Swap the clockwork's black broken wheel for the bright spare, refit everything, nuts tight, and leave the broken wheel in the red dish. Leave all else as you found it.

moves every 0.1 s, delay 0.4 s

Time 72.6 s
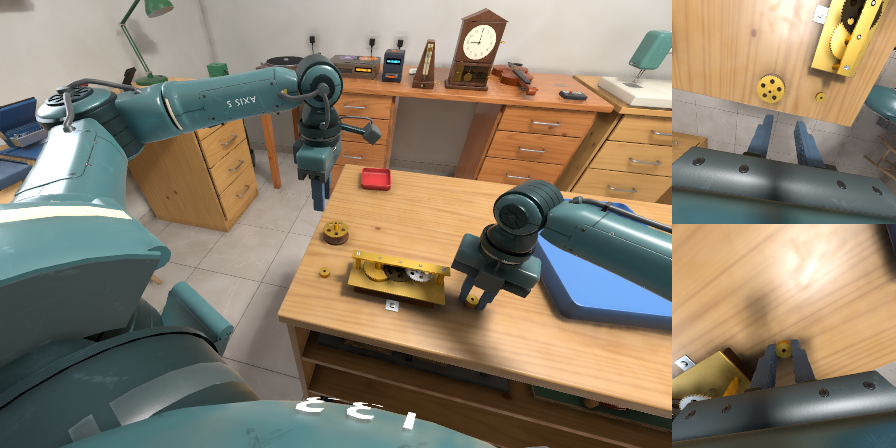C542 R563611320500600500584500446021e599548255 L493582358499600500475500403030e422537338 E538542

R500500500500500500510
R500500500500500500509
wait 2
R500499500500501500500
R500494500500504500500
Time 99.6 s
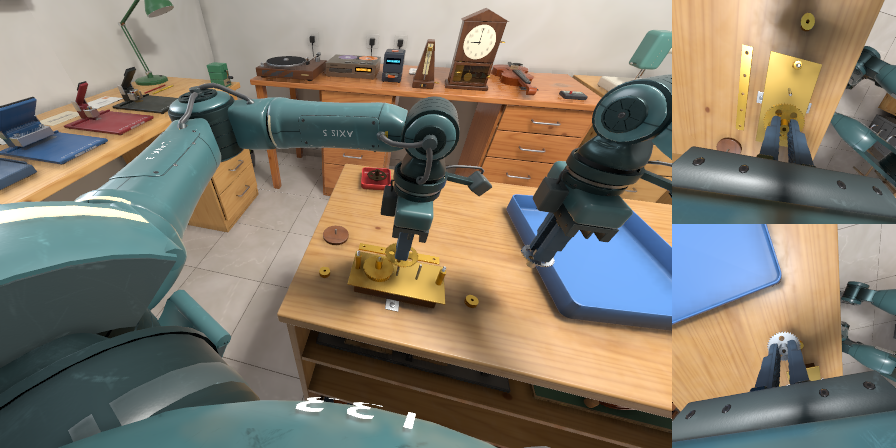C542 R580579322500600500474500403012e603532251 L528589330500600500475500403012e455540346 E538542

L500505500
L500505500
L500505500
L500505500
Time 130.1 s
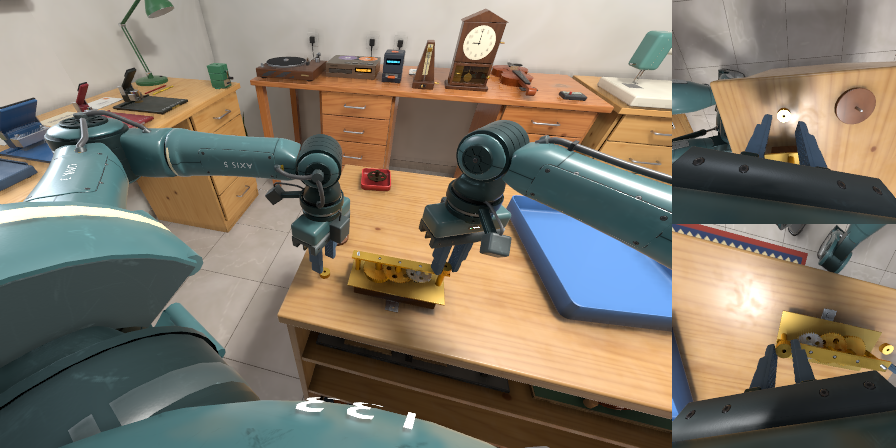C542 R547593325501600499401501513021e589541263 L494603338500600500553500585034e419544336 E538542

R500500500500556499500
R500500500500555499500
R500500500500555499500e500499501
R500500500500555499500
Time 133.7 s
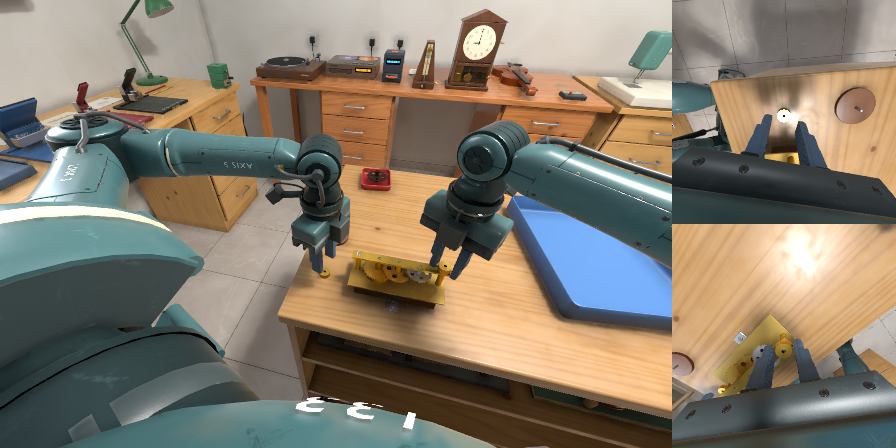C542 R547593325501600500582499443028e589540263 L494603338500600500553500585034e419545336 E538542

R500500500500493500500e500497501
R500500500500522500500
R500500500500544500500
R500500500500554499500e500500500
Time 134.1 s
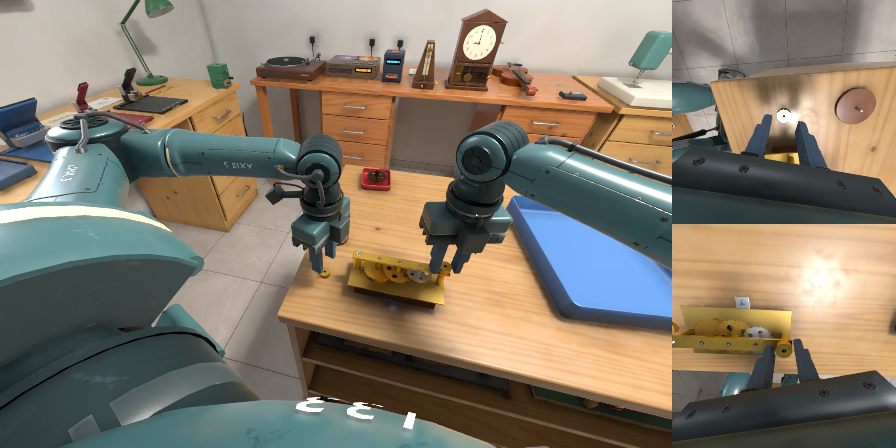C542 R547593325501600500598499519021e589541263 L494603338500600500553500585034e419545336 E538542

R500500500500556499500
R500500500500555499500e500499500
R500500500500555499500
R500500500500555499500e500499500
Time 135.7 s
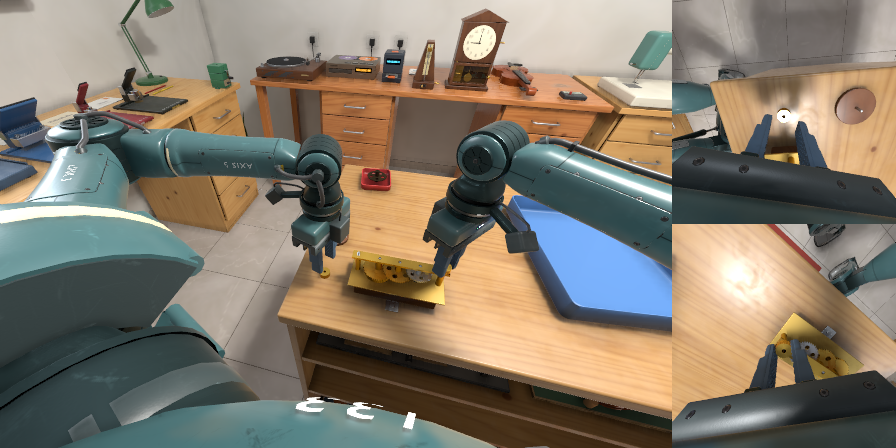C542 R547593325501600500404501471021e589540263 L494603337500600500553500585034e419545336 E538542

R500500499500555500500e500499501
R500500499500556500500
R500500499500556500500
R500500499500555499500e500499501
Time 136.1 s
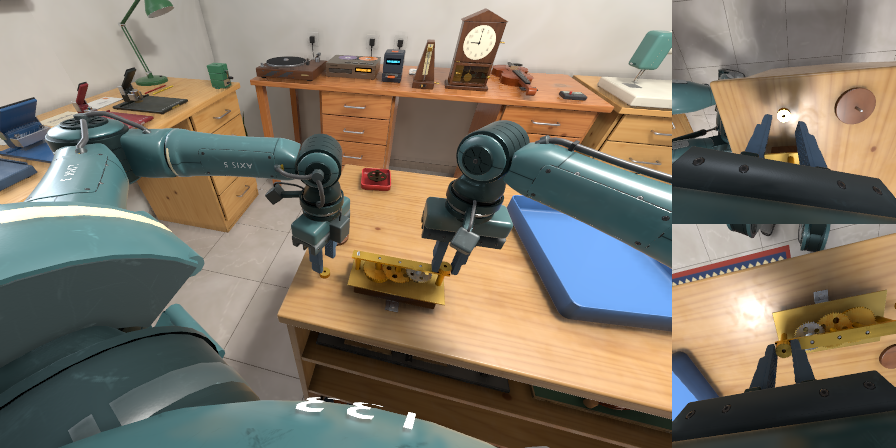C542 R547593325501600500409501542021e589541263 L494603338500600500553500585034e419545336 E538542

R500500500500555499500
R500500500500555500500e499499502
R500500500500551500500
R500500500500532500500
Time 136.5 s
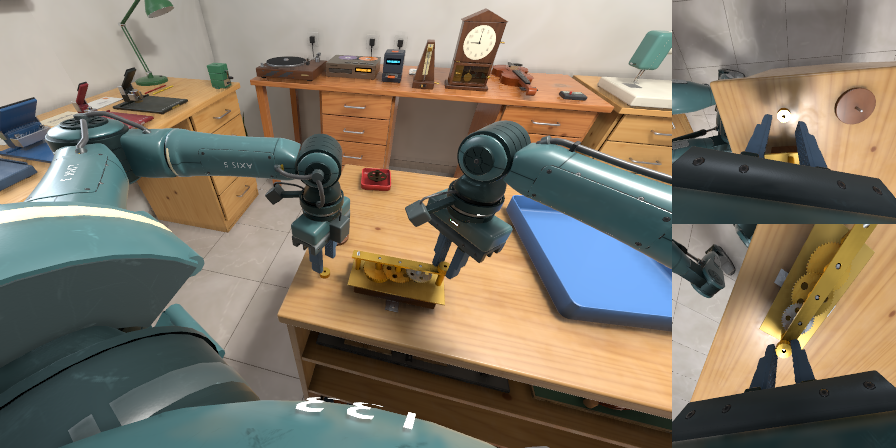C542 R547593325501600500481500598021e589541263 L494603338500600500553500585034e419545336 E538542

R500500500500512500500
hold
hold
R500500500500477500510
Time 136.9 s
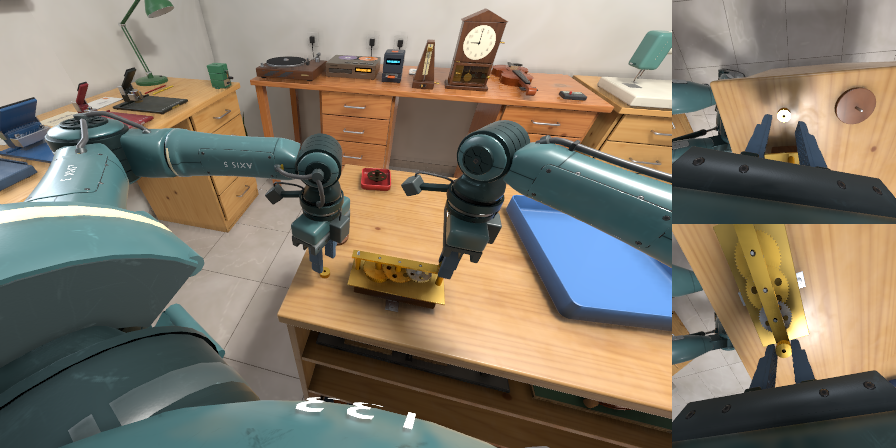C542 R547593325501600500547500588021e589541263 L494603338500600500553500585034e419545336 E538542

R500500500500453500507e500497501
R499500500500445500500
R500500500500445500500
R500501500499444501500
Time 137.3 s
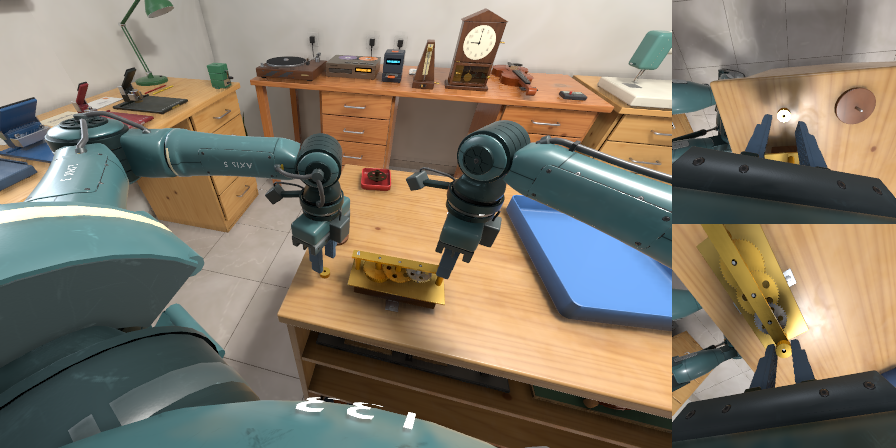C542 R547593325501600500545500589021e589541263 L494603338500600500553500585034e419545336 E538542

R500500500499444501500e500499501
R500500500500445500500
R500499500500445500500
R500500500500445501500
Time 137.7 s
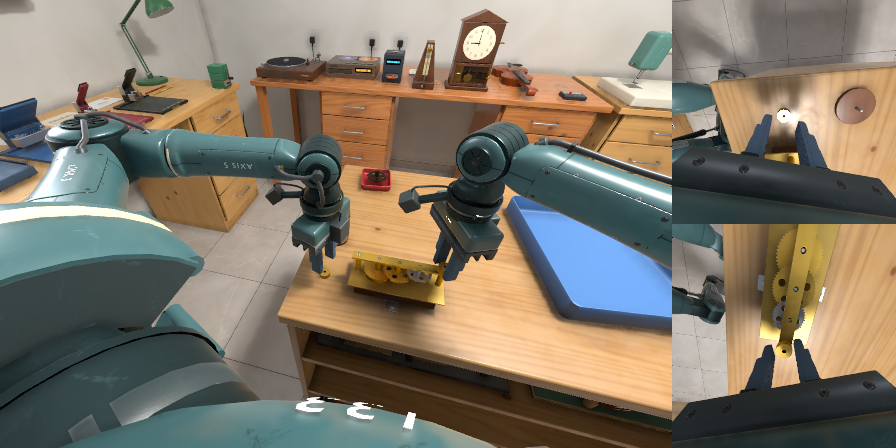C542 R547593325501600500456501590028e589541263 L494603338500600500553500585034e419545336 E538542

R500500500500445501500e501499500
R500500500500444500500
R500500500500444500500
R500500500500445500500e500499501
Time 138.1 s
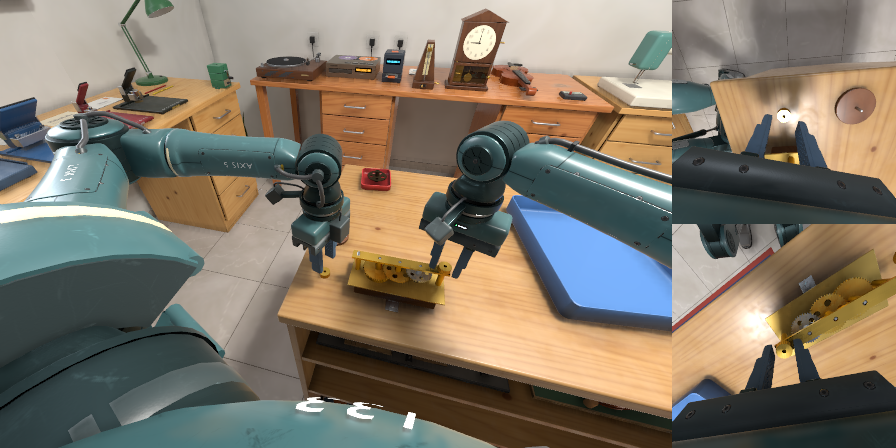C542 R547593325501600500404501528028e589541263 L494603338500600500553500585034e419545336 E538542

R500500500500445500500
R500500500500445500500
R500500500500444501500e500500501
R500500500500444501500
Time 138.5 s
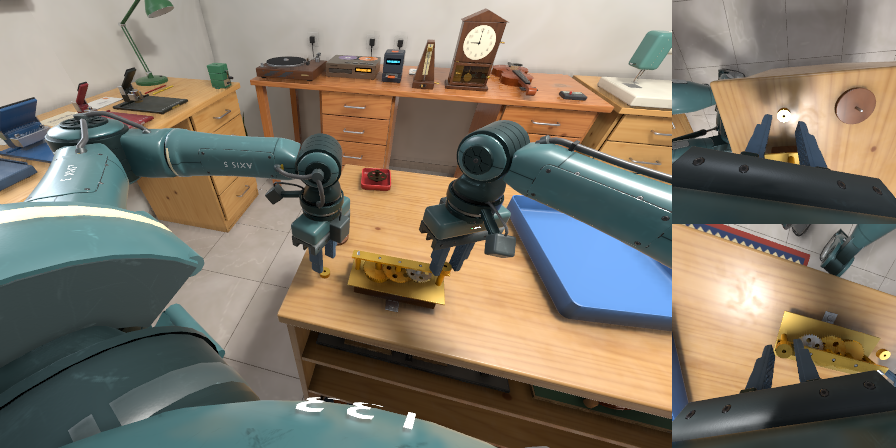C542 R547593325501600500415501447028e589541263 L494603338500600500553500585034e419545336 E538542

R500500500500445500500
R500500500500445500500e500499501
R500500500500445500500
R500500500500445500500
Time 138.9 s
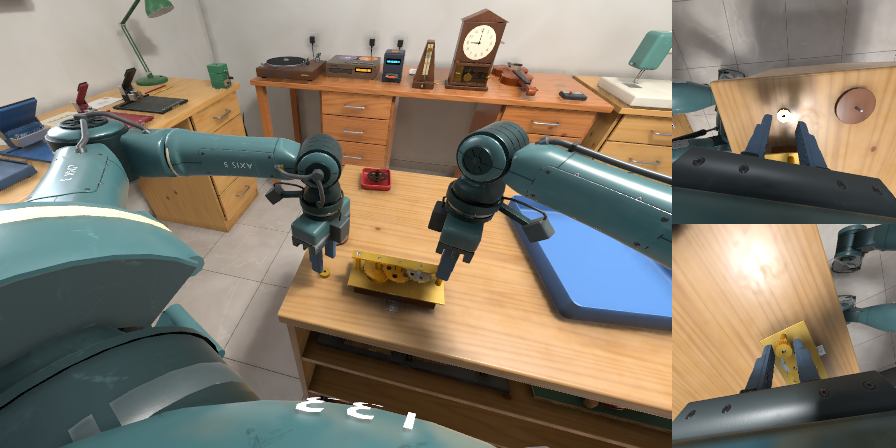C542 R547593325500600500482500402028e589541263 L494603338500600500553500585034e419545336 E538542

R500500500500444500500e500499501
R500500500500444501500
R500500500500445501500
R500500500500445500500e500499501
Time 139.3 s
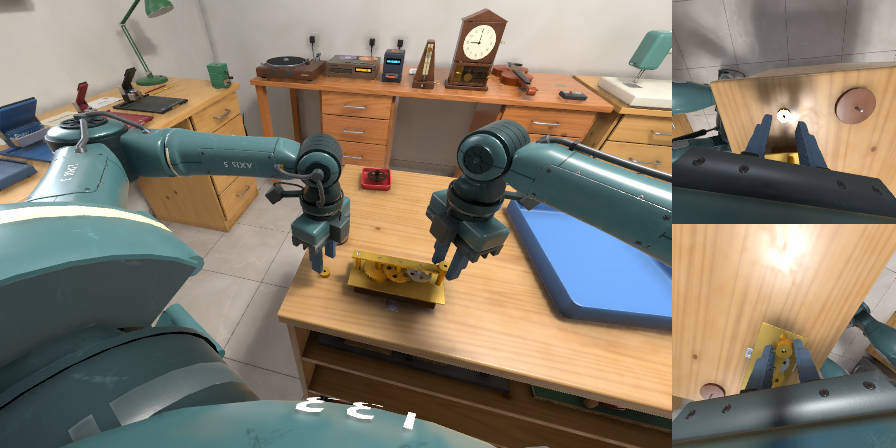C542 R547593325501600500561499421028e589541263 L494603338500600500553500585034e419545336 E538542

R500500500500448500484
R500500500500468500500
R500500500500494500500
R500500500500522500500
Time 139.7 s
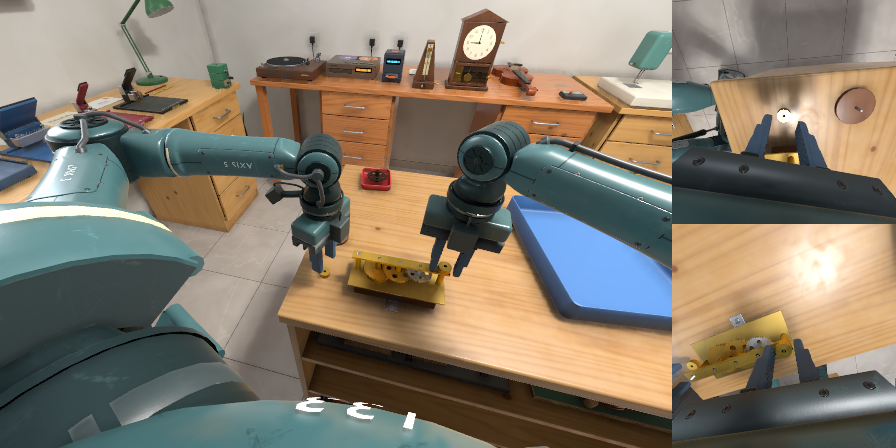C542 R547593325501600500598499482028e589541263 L494603338500600500553500585034e419545336 E538542

R500500500500544500500e500499501
R500500500500554500500
R500500500500555499500
R500500500500555499500e500499500
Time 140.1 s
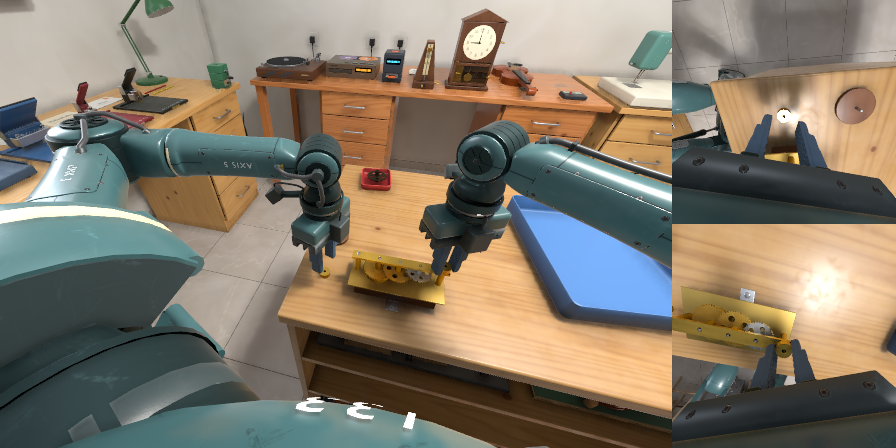C542 R547593325501600500600499506021e589541263 L494603338500600500553500585034e419545336 E538542

R500500500500555499500
R500500500500556499500e500498500
R500500500500556499500
R500500500500555500500
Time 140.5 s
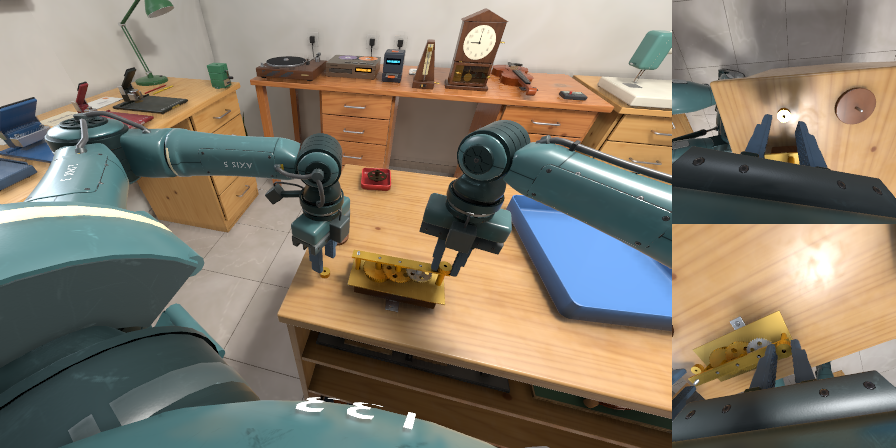C542 R547593325501600500579499439021e589541263 L494603338500600500553500585034e419545336 E538542

R501500500500555500500e500500501
R501500500500555500500
R500500500500555499500e500498500
R500500500500556499500
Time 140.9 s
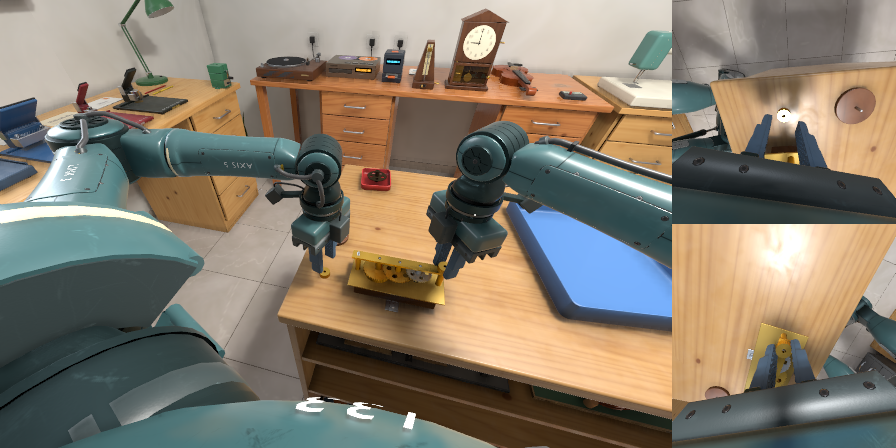C542 R547593325501600500508500400021e589541263 L494603338500600500553500585034e419545336 E538542

R500500500500556500500
R500500499500555500500e501499500
R500500499500555500500
R500500499500555499500
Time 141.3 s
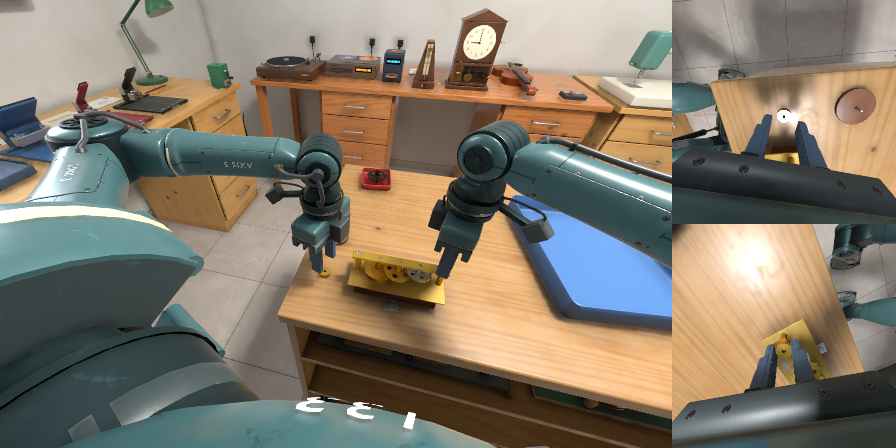C542 R547593325501600500432501427021e589540263 L494603338500600500553500585034e419545336 E538542

R500500499500555499500e501500500
R500500500500555500500
R500500500500556500500e500499501
R500500500500556500500
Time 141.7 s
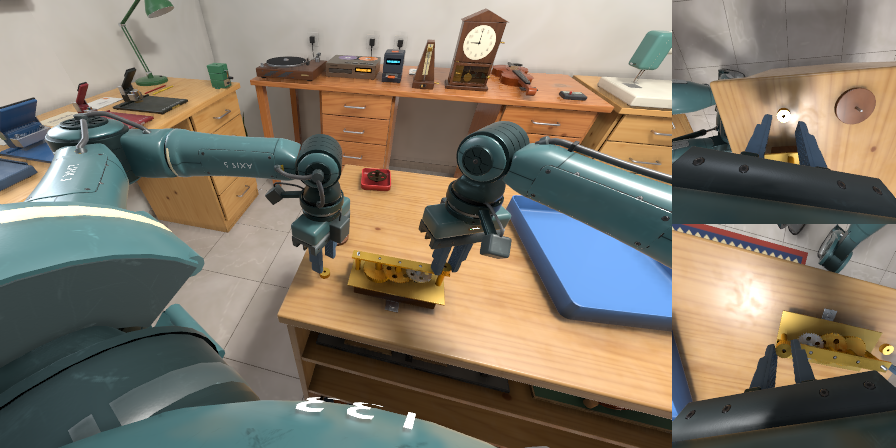C542 R547593325501600500401501512021e589541263 L494603338500600500553500585034e419545336 E538542

R500500500500555499500
R500500500500555499500e500499501
R500500500500555500500
R500500500500555500500
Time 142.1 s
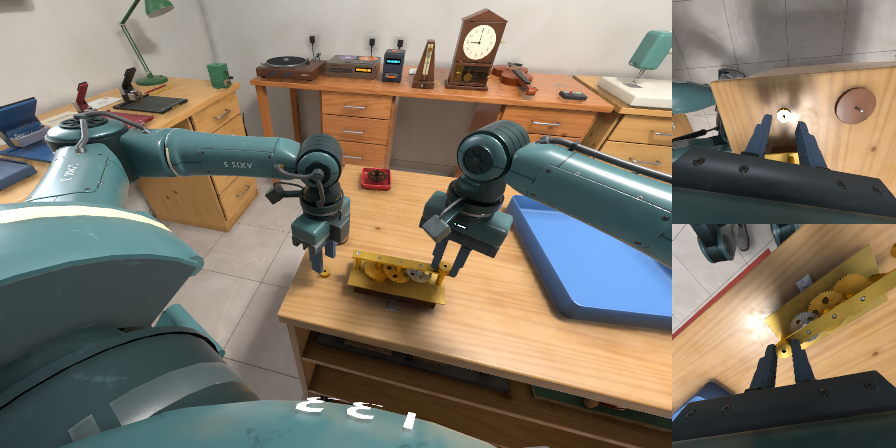C542 R547593325501600500435500576021e589540263 L494603338500600500553500585034e419545336 E538542

R500500500500552500500e500499501
R500500500500533499500
hold
hold
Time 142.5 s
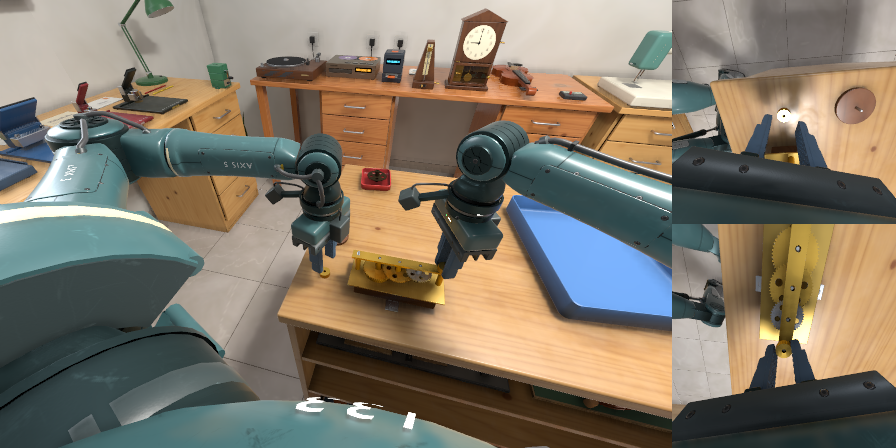C542 R547593325501600500522500598021e589541263 L494603338500600500553500585034e419545336 E538542

R500500500500500500500
R500500500500496500510
R500500500500477501507
R500500500500457501500
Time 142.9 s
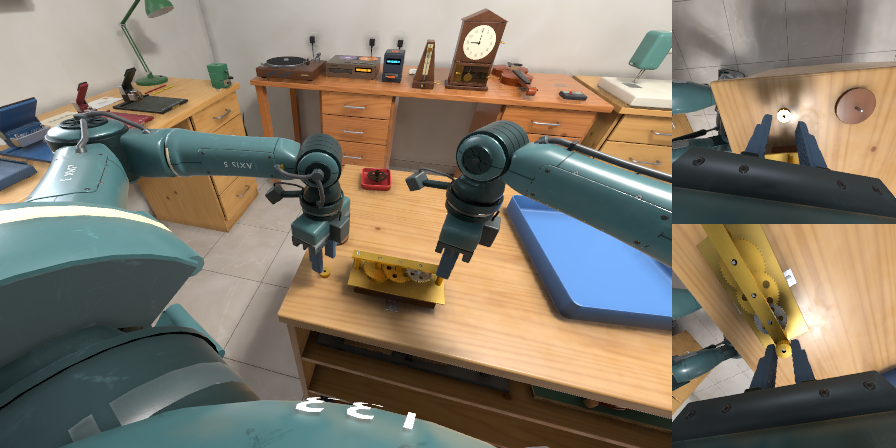C542 R547593325501600500549500587021e589540263 L494603338500600500553500585034e419545336 E538542

R500500500500448500500e501499500
R500500500500446500500
R500500500500445500500
R500501500500445501500e501499500
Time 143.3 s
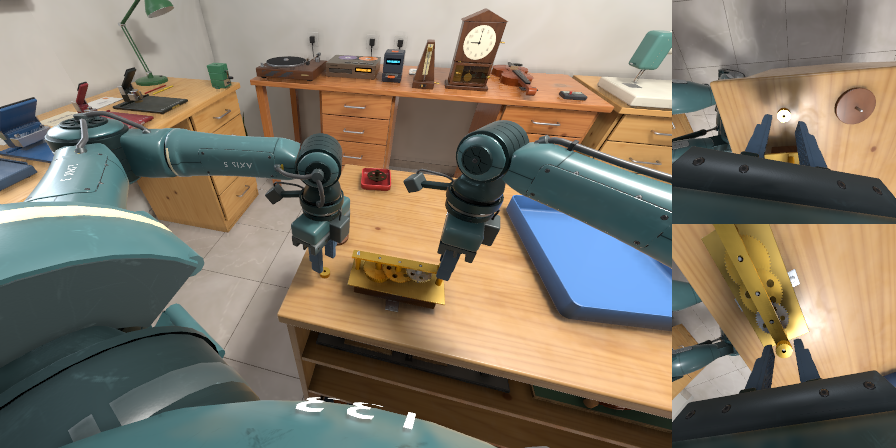C542 R547593325501600500527500596028e589541263 L494603338500600500553500585034e419545336 E538542

R500500500500446501500
R500499500500446500500
R500500500500446500500
R500500500500445500500e499499502
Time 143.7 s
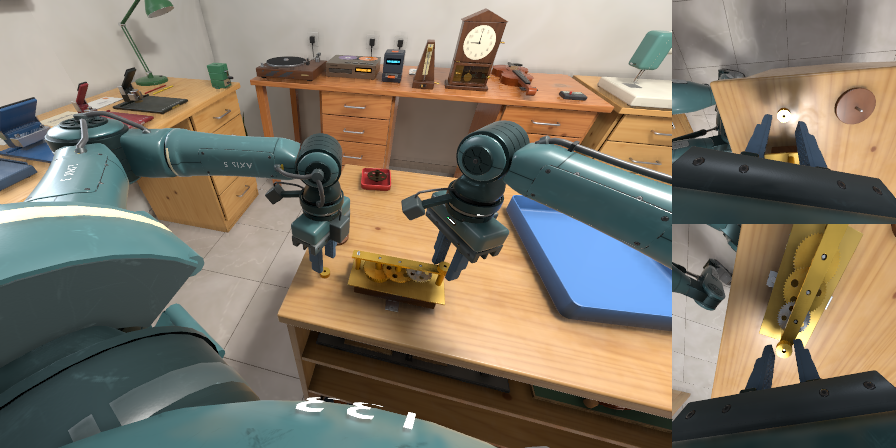C542 R547593325501600500448501586028e589540263 L494603338500600500553500585034e419545336 E538542

R500500500500445500500
R500500500500446500500
R500500500499446500500e500499500
R500500500499446500500
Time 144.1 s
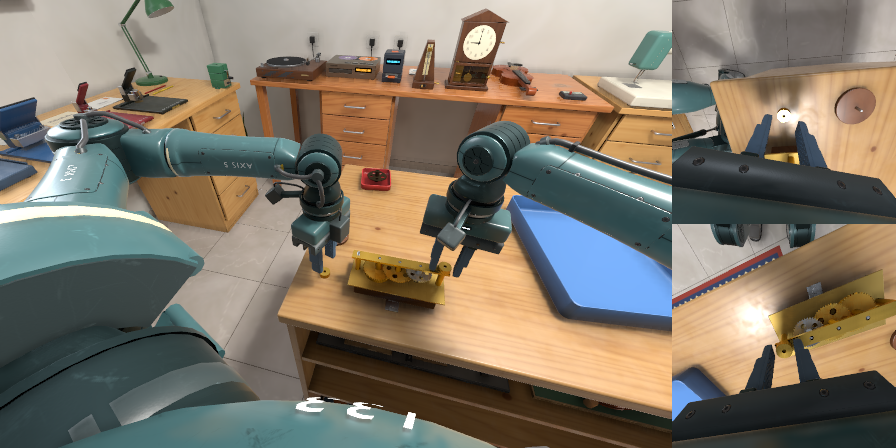C542 R547593325501600500402501521028e589541263 L494603338500600500553500585034e419545336 E538542

R500500500500445501500
R500501500500445501500e501499500
R500500500500446500500
R500499500500446500500
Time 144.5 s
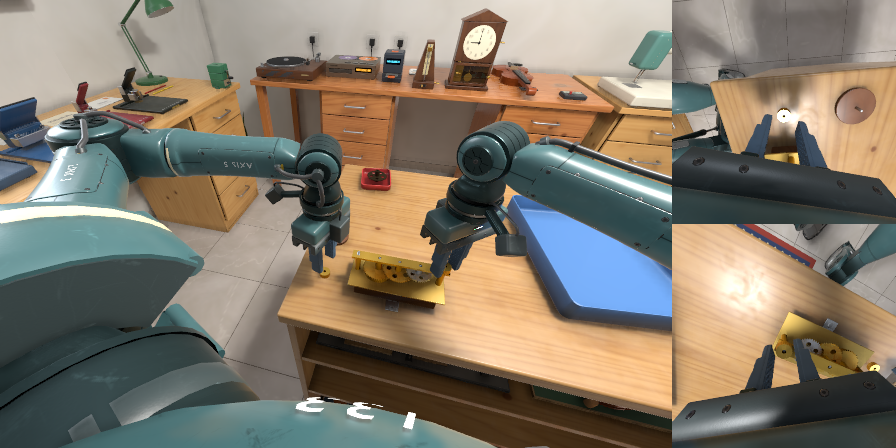C542 R547593325501600500424501435028e589540263 L494603338500600500553500585034e419545336 E538542

R500500500500445501500
R500500500500446501500e501499500
R500500500500446500500
R500500500500445500500
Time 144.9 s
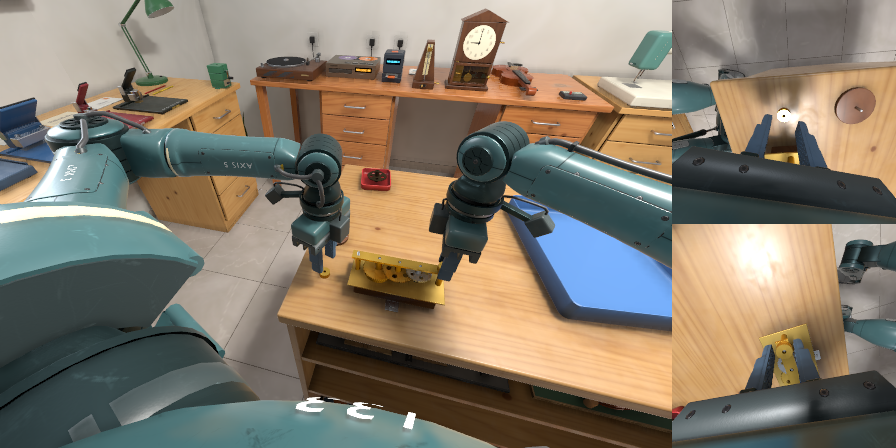C542 R547593325501600500497500400028e589541263 L494603338500600500553500585034e419545336 E538542

R500500500500445500500e500499501
R500500500500446501500
R500500500500446501500
R500501500500450500482
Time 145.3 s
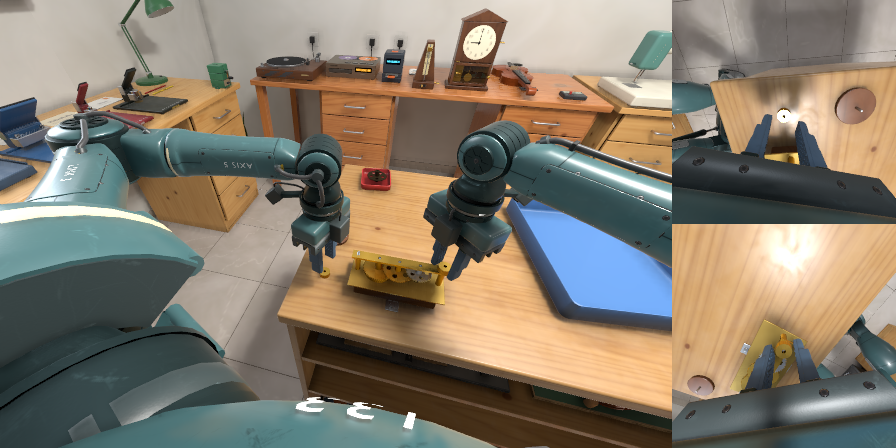C542 R547593325501600499571499430028e589541263 L494603338500600500553500585034e419545336 E538542

R500500500500469500500e501498500
R500500500500493500500
R500499500500521500500
R500499500500543500500
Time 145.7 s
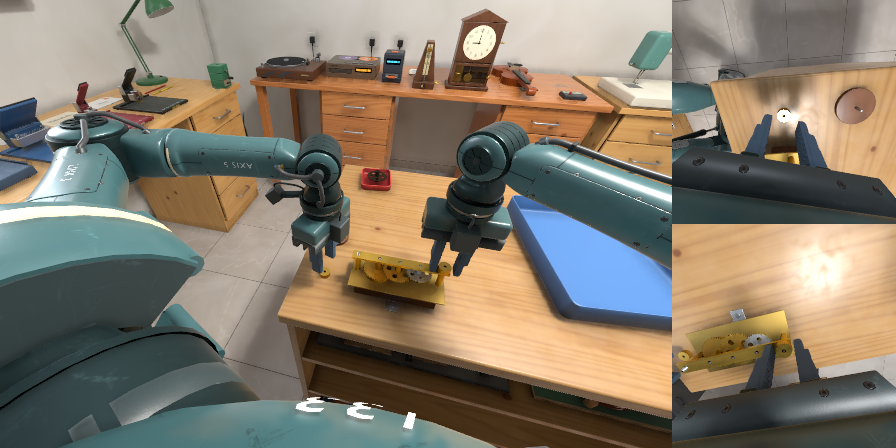C542 R547593325501600500600499493028e589541263 L494603338500600500553500585034e419545336 E538542

R500499500500553499500e500499500
R500499500500554499500
R500499500500554499500e500498501
R500499500500554499500
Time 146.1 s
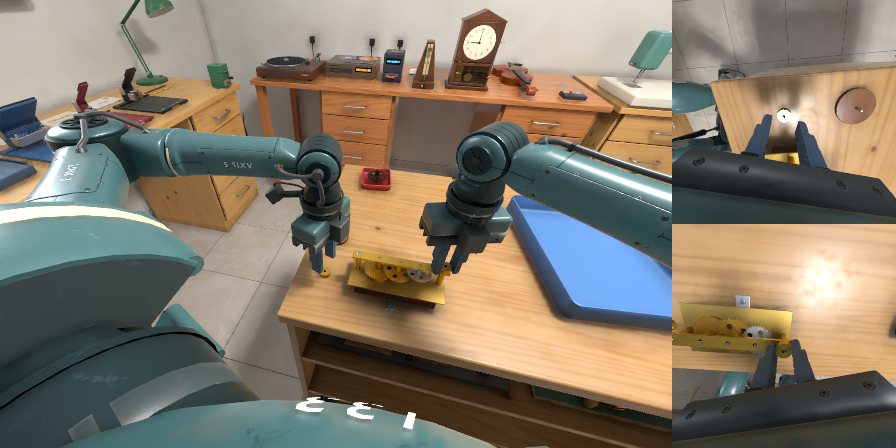C542 R547593325501600499598499478021e589541263 L494603337500600500553500585034e419545336 E538542

R501499500500554499500
R501499500500554499500e500498501
R501499500500554499500
R501499500500554499500
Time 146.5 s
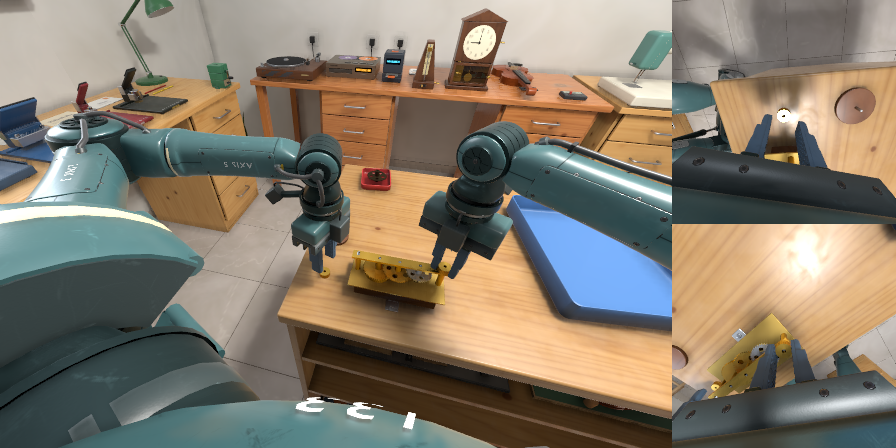C542 R547593325500600500551499414021e589541263 L494603338500600500553500585034e419545336 E538542

R501499500500554499500e501499500
R501499500500554499500
R501499499500554499500
R501499499500554499500e500498501
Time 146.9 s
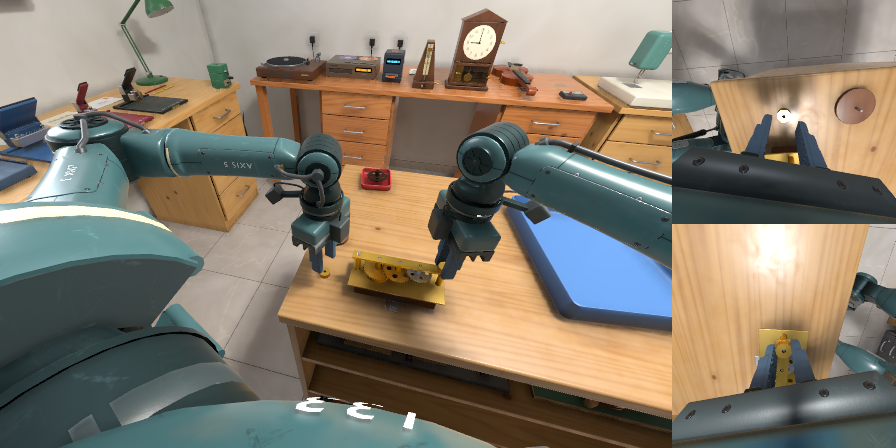C542 R547593325500600500482500402021e589541263 L494603338500600500553500585034e419545336 E538542

R500500499500554500500
R500500499500554500500
R500500499499554500500e500498501
R500500499499554500500
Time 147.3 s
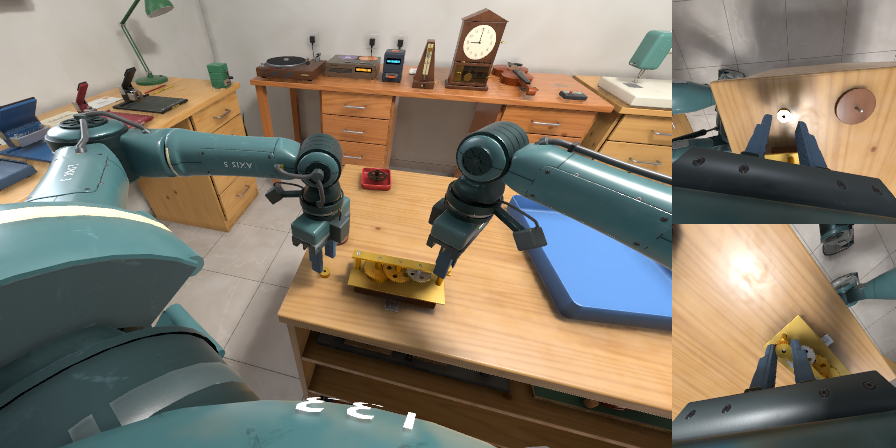C542 R547593325501600500416501445021e589541263 L494603337500600500553500585034e419545336 E538542

R500500499500554499500
R500500499500552499500
R500500500500544500500e501498500
R500500500500534500500
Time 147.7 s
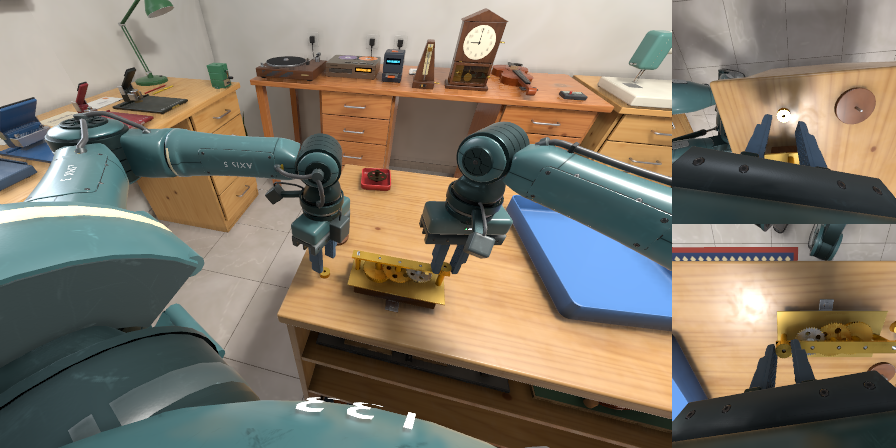C542 R547593325501600500403501523021e589540263 L494603338500600500553500585034e419545336 E538542

R501500500500529500500
R500500500500527500500
R500500500500517499500
hold
